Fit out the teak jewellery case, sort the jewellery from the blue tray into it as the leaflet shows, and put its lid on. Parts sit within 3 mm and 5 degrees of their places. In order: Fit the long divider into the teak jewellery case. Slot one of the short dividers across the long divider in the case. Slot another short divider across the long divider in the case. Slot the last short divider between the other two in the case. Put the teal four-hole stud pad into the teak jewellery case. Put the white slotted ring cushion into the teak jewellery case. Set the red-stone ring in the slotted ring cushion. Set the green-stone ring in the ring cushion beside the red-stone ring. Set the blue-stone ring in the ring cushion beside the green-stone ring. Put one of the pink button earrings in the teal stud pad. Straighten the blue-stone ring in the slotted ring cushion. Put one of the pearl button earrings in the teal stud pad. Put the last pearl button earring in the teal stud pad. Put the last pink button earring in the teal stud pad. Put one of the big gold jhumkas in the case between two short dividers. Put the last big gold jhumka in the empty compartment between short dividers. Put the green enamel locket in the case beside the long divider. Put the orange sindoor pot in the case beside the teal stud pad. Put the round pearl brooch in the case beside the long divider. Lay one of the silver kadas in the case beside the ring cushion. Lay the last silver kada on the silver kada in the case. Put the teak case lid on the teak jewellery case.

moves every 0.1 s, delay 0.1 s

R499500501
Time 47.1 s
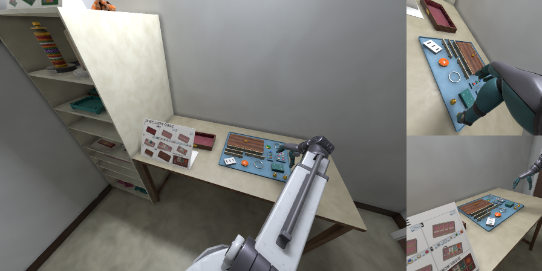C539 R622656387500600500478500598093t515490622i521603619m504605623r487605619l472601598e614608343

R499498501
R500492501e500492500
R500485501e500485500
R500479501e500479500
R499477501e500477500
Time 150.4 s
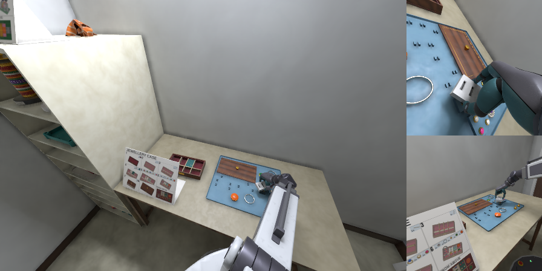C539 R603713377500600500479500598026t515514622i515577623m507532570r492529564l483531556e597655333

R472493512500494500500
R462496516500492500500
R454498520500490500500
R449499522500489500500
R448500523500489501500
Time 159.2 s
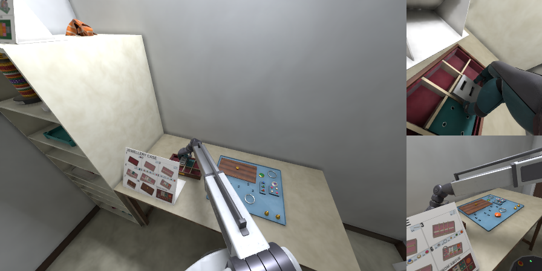C539 R462721440499600500405499531026t515514622i515578623m507532570r492529564l483531556e496664412

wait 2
Rt501509499i501489499r500500499
Rt501500500i501500500r500500499l500500499
Rt500499500i500501500r499500500l499500500
Rr499500500l500500501
Rt500499500i499500500r500500501l500500501
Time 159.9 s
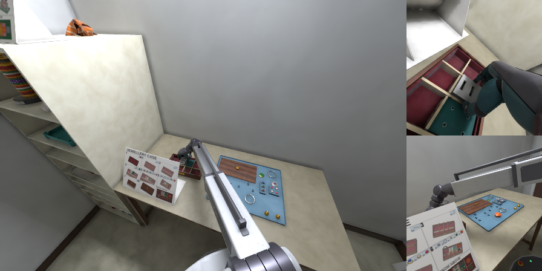C539 R462721440499600500405499531028t515513622i516580623m507532570r492529564l483531556e496664412

Rt500499500r501500500
Rt500495500i500504500l501500500
Rt500495500r500500499
hold
Rt500500499m500501507r499500503l500501504
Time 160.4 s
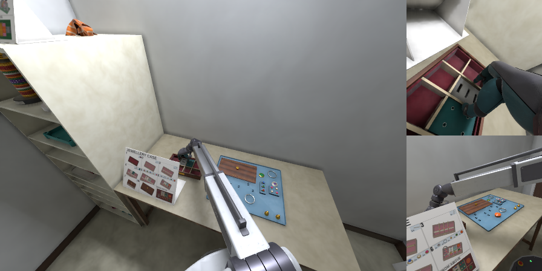C539 R462721440499600500405499531034t515509622i515583623m507532570r493529565l483531556e496664412

Rt500502500m500502509r499501507l500500508
Rm500502509r499501505l499500510
Rm499503509r500500503l499500506
Rt500501500m499502507r500501503l500500505
Rm500501503r500501503l501500505
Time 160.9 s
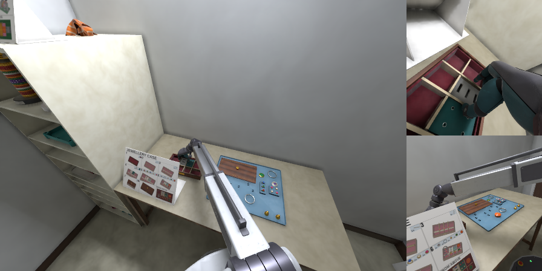C539 R462721440499600500405499531035t515510622i515584623m507535580r492530571l482531565e496664412

R501495500t500502500i500497500m500501504r499502506l500501506
R502487500t500505500i500494500
R510481497t500508500i500491500
R523479491t500510500i500490500
R536484486500501500500t500508500i500489500
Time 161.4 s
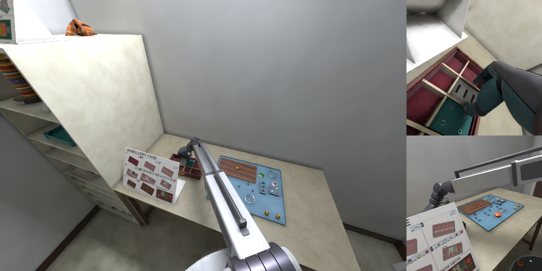C539 R462717440499600499405499531030t515513622i515580623m506536586r491532578l481532570e497659411

R546493482t500506500i500489500
R551498480t500504500i500495500
R553500479t500505500i500496500
R553501479t500503500
R553501479t500504500
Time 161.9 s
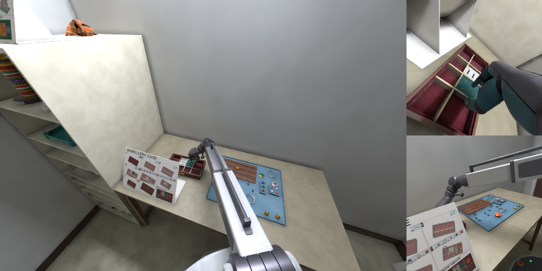C539 R487712429499600500405499532013t515524622i515567623m506536587r491532578l481532571e518655400

R553500479500500499500t500505500i500499500
R553500480t500504499i501496499l501500500
R553501480t500509497i501490498m500499497r500499497l501500497
R553501480499501499500t500501500i500501500m500500501r500499500l501501500
R553501479t500505499i500498500m500500499r500499499l501500499
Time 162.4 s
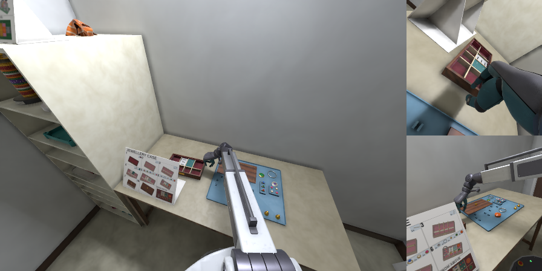C539 R512712419499600501405499532005t515530622i516563622m506536587r491532578l481532571e542655388

R553501479t501509497i501493498m500499496r500499496l501500497
R552501480t501515494i502485496m500498496r500499496l502499496
R553500480t499495502i499506501m500500502r500501501l500501502
R553500480m500501504r500501503l500501504
R553501479l500500504
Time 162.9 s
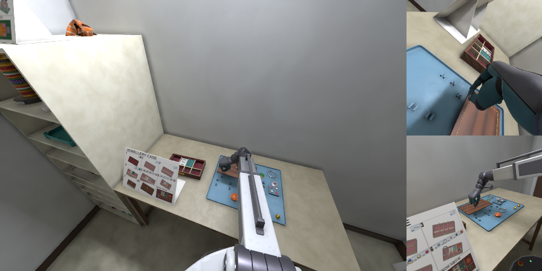C539 R543712405499600501406499533000t516540618i517554620m506535583r491530575l482531567e565655376

R552501479t500496501l500500502
R553501480499501499500i500501500
R553501480
R553500480
R553500480
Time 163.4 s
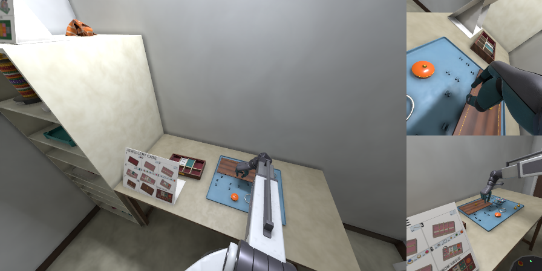C539 R568712394499600501406499534005t515531622i515565623m506536587r491531578l482532570e588655366

R554500480
R553501480
R553502480
R547507483
R535515488
